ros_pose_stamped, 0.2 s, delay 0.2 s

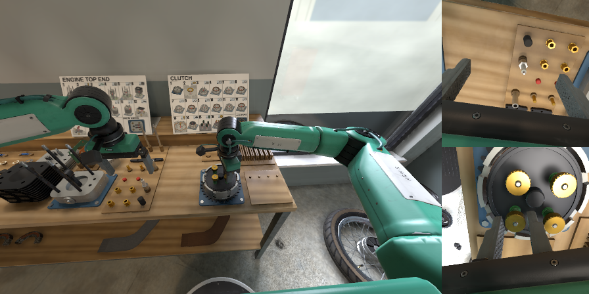R 498 -55 91, 1 -1 -100, 97 23 0, 30. L 452 250 201, 1 0 -100, 2 100 0, 110. Base. Camera 139 -5 549, 76 -5 -65, -7 -100 0
right_pose: {position: {x: 0.4977, y: -0.0554, z: 0.0910}, orientation: {x: 0.618, y: 0.786, z: -0.002, w: 0.006}}
right_gripper: {position: 0.0296}
left_pose: {position: {x: 0.4524, y: 0.2498, z: 0.2015}, orientation: {x: 0.008, y: 1.000, z: -0.001, w: 0.005}}
left_gripper: {position: 0.1097}
base: {forward: 0.0000, left: 0.0000, turn_left: 0.000}

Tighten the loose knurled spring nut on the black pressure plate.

right_pose: {position: {x: 0.4975, y: -0.0559, z: 0.0900}, orientation: {x: 0.216, y: 0.976, z: -0.004, w: 0.003}}
left_pose: {position: {x: 0.4522, y: 0.2499, z: 0.2011}, orientation: {x: 0.008, y: 1.000, z: -0.001, w: 0.004}}
base: {forward: 0.0000, left: 0.0001, turn_left: 0.000}
